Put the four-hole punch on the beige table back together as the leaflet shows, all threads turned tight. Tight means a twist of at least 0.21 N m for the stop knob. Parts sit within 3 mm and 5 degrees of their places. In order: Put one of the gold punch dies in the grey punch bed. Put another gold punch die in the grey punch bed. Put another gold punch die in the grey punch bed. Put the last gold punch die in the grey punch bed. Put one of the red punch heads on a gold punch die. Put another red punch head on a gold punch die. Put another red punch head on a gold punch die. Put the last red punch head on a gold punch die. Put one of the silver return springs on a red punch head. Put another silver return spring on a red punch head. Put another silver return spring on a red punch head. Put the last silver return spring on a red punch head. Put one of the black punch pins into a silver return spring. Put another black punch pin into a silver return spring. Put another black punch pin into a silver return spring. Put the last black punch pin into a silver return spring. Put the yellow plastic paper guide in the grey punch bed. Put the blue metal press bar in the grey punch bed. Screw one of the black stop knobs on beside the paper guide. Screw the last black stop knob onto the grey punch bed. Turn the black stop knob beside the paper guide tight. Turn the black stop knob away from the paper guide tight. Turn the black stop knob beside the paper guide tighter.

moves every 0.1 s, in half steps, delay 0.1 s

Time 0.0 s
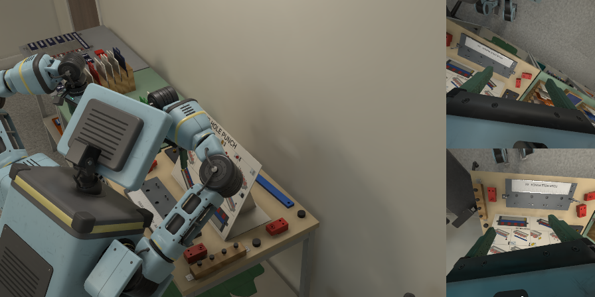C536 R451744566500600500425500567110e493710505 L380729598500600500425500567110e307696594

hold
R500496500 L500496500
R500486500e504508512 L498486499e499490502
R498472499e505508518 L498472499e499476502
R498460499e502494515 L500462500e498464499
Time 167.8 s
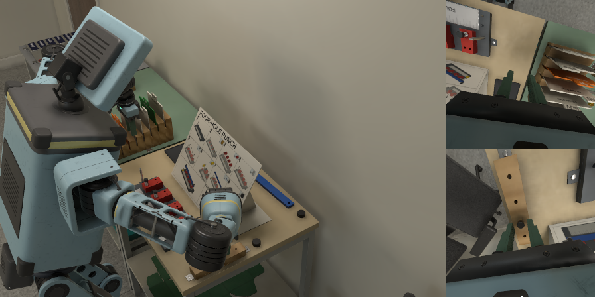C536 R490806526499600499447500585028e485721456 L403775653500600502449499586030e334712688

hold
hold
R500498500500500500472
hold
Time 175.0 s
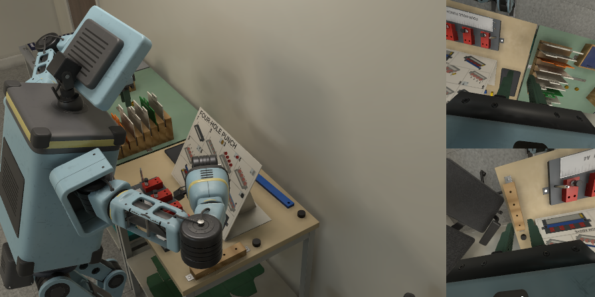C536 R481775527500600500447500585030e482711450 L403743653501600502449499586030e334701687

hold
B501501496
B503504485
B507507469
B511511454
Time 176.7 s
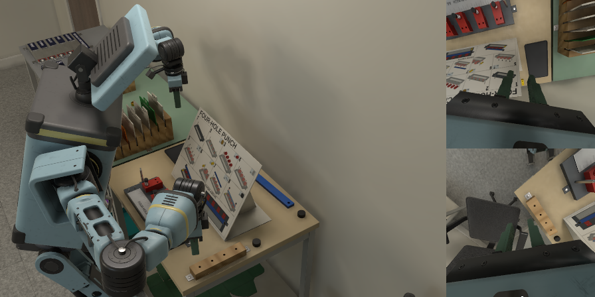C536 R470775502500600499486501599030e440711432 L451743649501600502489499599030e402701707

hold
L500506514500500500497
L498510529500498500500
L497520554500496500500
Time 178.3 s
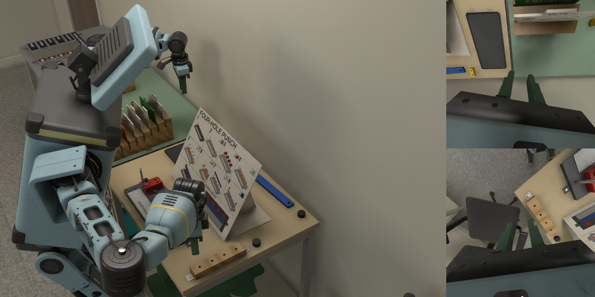C536 R470775502500600499486501599030e440711432 L450767714500600501472499596027e372714711

L560560514502488501500
L573554466500490500500e573496503
L575544433500492500500
L573534421501494498500
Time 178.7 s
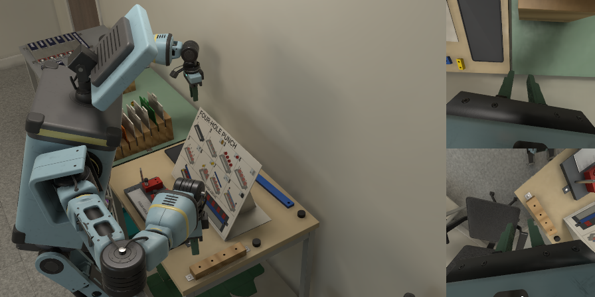C536 R471775502500600499486501599030e440711432 L462779714499600501465498594027e383714711

L570538419500494500500
L572538420500494500500
L573538421500494500500
L572538420500494500500e589504471
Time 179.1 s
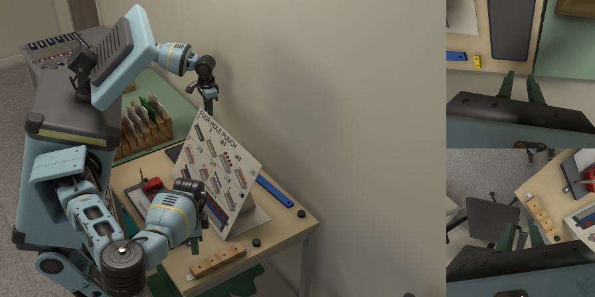C536 R470775502500600499486501599030e440711432 L475786699499600502462498592027e401714709

L572538420500494500500
L570536421500494500500
L567542424499494502500
L558546435498494499500
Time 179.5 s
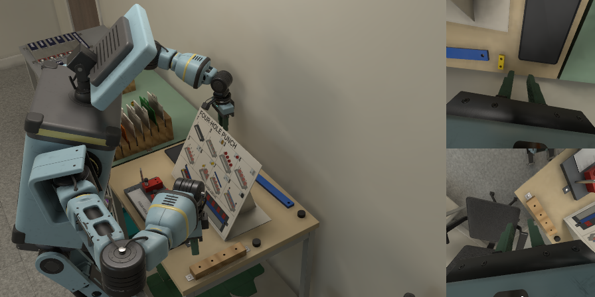C536 R470775502500600499486501599030e440711432 L492795679498600502457497590027e420716701

L541552453498496499500
L522546476e531518477
L507534493
L500516500
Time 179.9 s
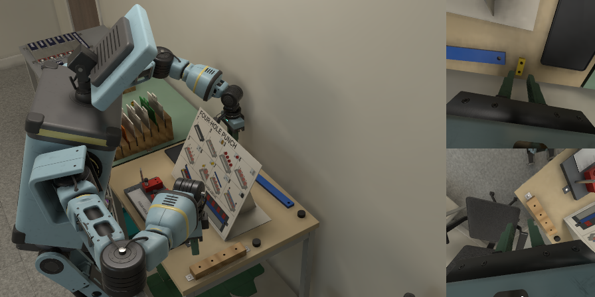C536 R470775502500600499486501599030e440711432 L500805671498600502455498589027e432722693

hold
hold
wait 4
L500510500
L498520499
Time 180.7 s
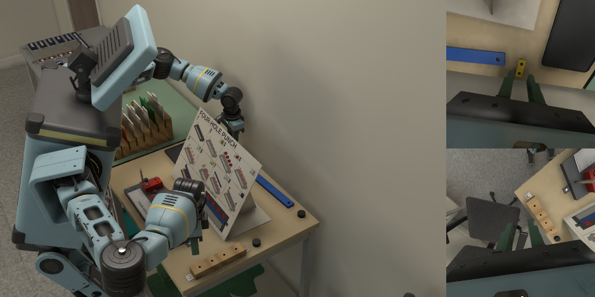C536 R470775502500600499486501599030e440711432 L500807671499600502455498589027e432723692

L495534497
L495540497501500498500
L498538496
L499526497
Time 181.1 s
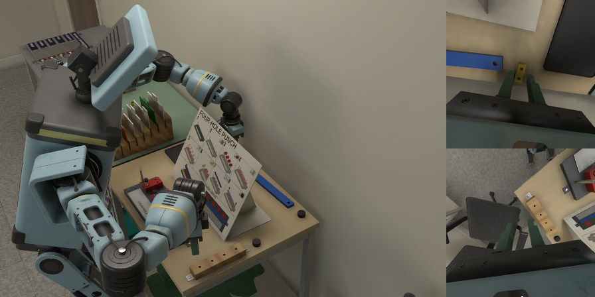C536 R470775502500600499486501599030e440711432 L499813670499600502455498589027e432726692

L500514500
hold
L500500500
L500500500500500500472
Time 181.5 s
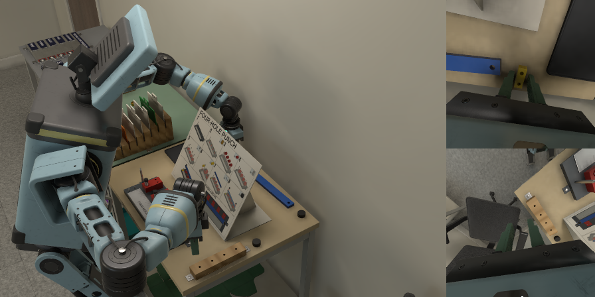C536 R470775502500600499486501599030e440711432 L499817670500600502455498589027e433728691

hold
hold
hold
hold
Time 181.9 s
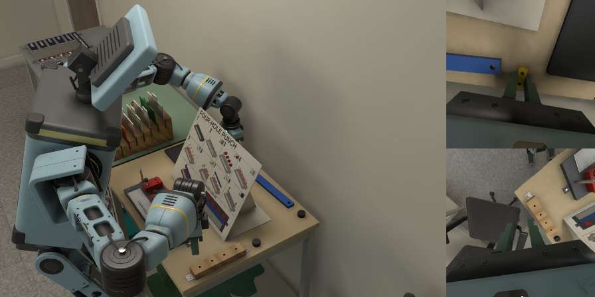C536 R470775502500600499486501599030e440711432 L499817670500600502455498589015e433728691

hold
L500486500
L496470502
L478454517
L455444533e451462540
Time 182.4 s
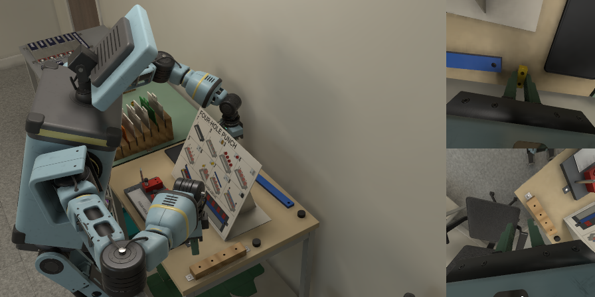C536 R470775502500600499486501599030e440711432 L499814670500600502455498589015e432726692

L440436547500498500500
L432432552
L430432555499498502500
L431430554
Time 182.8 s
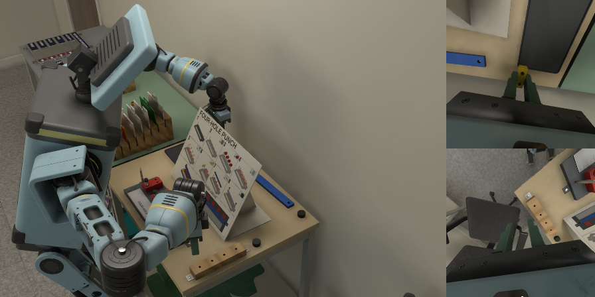C536 R470775502500600499486501599030e440711432 L485799681500600502454498589015e418718702

L429426545500498500500
L430422529
L436418497502498501500
L445418468501498503500
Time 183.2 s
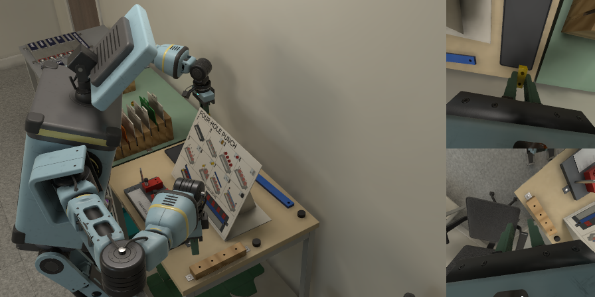C536 R470775502500600499486501599030e440711432 L470782689500600502453499588015e398714709

L457422440
L466428422499498502500
L471432414e510478499
L474432413499498502500e525472494
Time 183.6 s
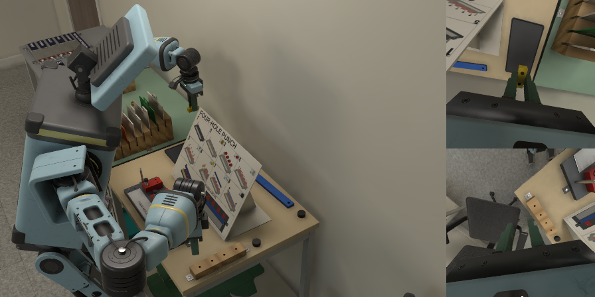C536 R470775502500600499486501599030e440711432 L462768678500600502451498587015e391711710

L473432412
L474434413499498502500
L475438419
L477444427499498502500
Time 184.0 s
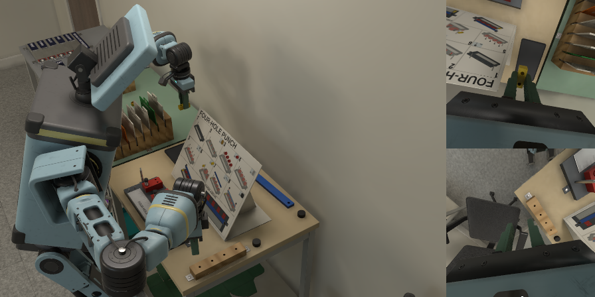C536 R470775502500600499486501599030e440711432 L455751658500600502450498587015e397706709

L484460447
L490474468
L495488485
hold
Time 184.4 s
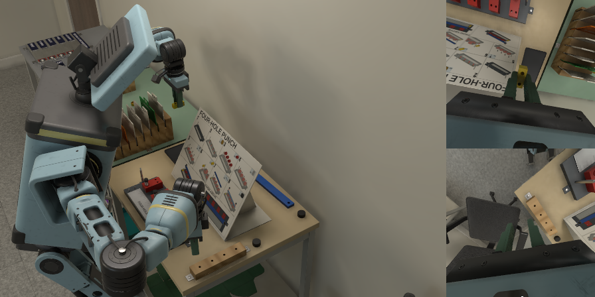C536 R470775502500600499486501599030e440711432 L451743648500600502449498586015e403701707

hold
B500499501
B498498509
B494494523
B491490539
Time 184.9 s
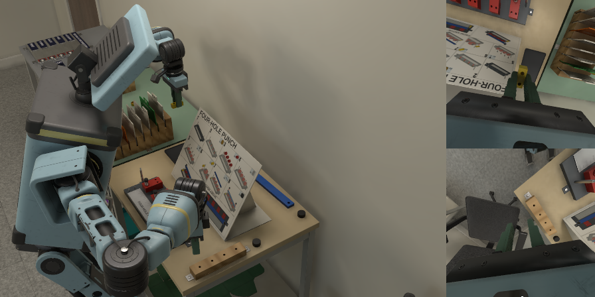C536 R471775503500600499484501599030e441711432 L450743649499600502448498585015e402700707

B488486552
B486483562
B484481568
B484481569
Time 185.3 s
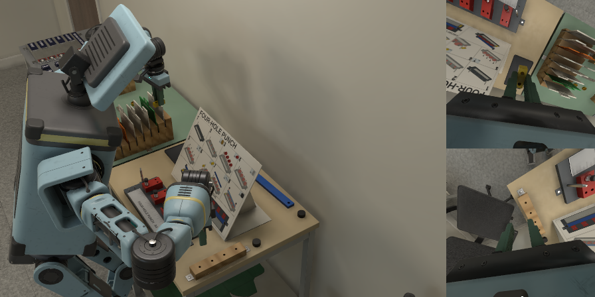C536 R475775512500600499468501595030e456711436 L430743652499600502434498575015e377700702

B485483566
B487484560
B489487549
B492491535
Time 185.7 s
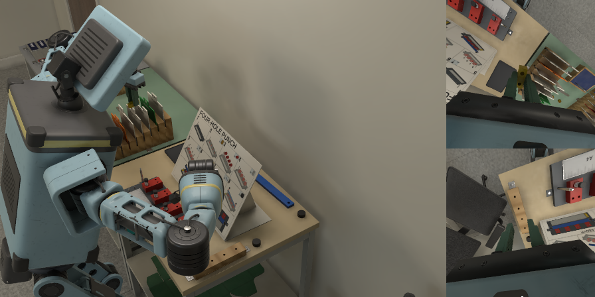C536 R478775522500600499453501588030e475711446 L410743652499600502422498563015e345700691

B496495519
hold
hold
hold
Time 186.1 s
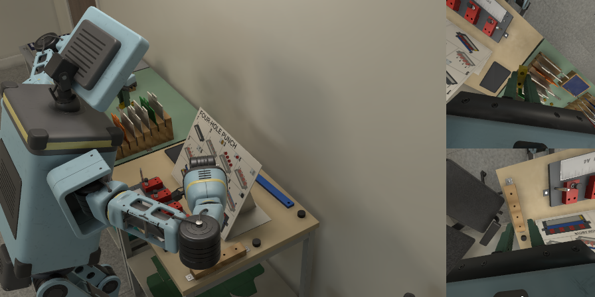C536 R479775526500600499447501585030e481711450 L402743651499600502418498558015e334700685

hold
hold
L501508491500502500500
L501518479500506500500
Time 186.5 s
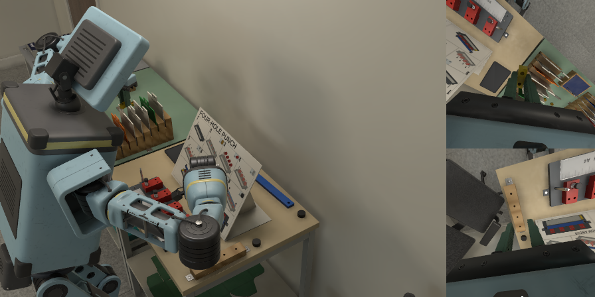C536 R479775526500600499447501585030e481711450 L402743651499600502418498558015e335700686

L502532459500512500500
L505544444500518500500
L514556433500522500500
L524562432499524497500
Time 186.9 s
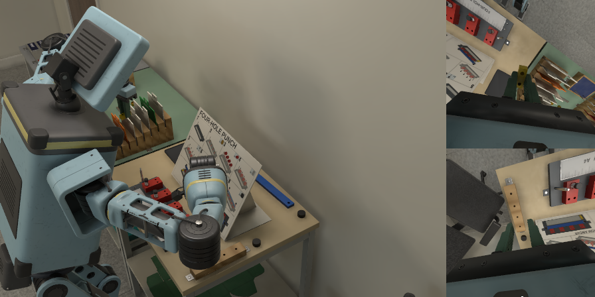C536 R479775526500600499447501585030e481711450 L403751642499600502425498566015e339701686

L532564430499524497500
L536566428500526500500e601512493
L534570427500528500500e602516488
L526576429498528499500
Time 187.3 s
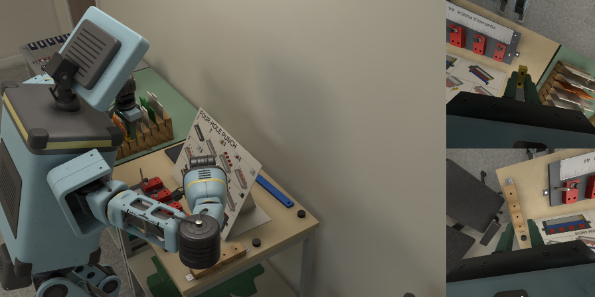C536 R479775526500600499447501585030e481711450 L408764628500600502437498578015e358704686

L509586440498518499500
L496592453501508498500
L482600468
L472600480e510564495
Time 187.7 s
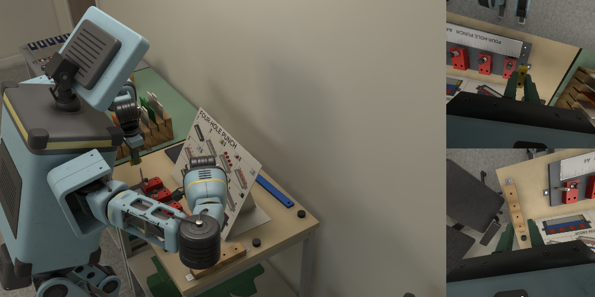C536 R479775526500600499447501585030e481711450 L411782615500600502449498586015e376713681

L466594490e495558497
L467582496
L479560499
L493536500
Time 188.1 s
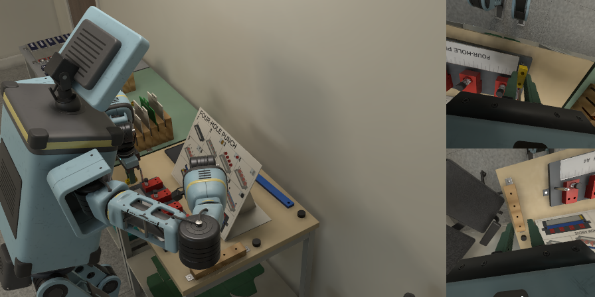C536 R479775526500600499447501585030e481711450 L404804612501600502449498586015e376727680

L502516501
hold
hold
hold
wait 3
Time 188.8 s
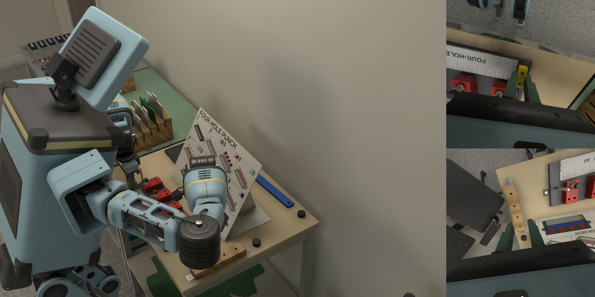C536 R479775526500600499447501585030e481711450 L404807612501600502449499586015e376730680

hold
L500504500
L500510500499502502500
L500514500
L500514500
L500516500
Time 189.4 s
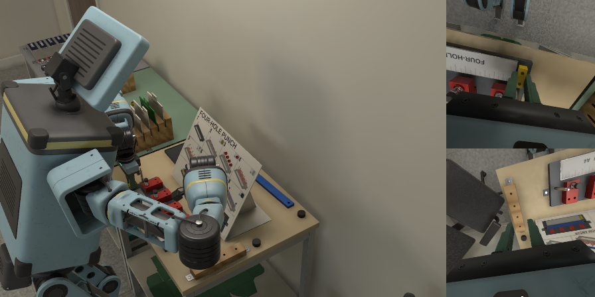C536 R479775526500600499447501585030e481711450 L404809612500600502450498586015e376731680

L500516500
L500510500
L500504500
hold
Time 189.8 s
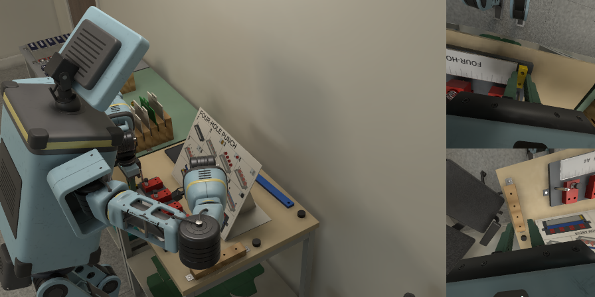C536 R479775526500600499447501585030e481711450 L404812612500600502450498587015e375733679

hold
L500502500500500500510
L500502500500500500508
hold
hold
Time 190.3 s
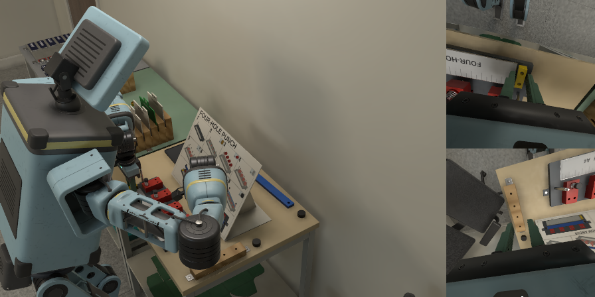C536 R479775526500600499447501585030e481711450 L404812612500600502450499587023e375733679

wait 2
L501488498
L503470499
L507444504e503460507
L508422510e498444511
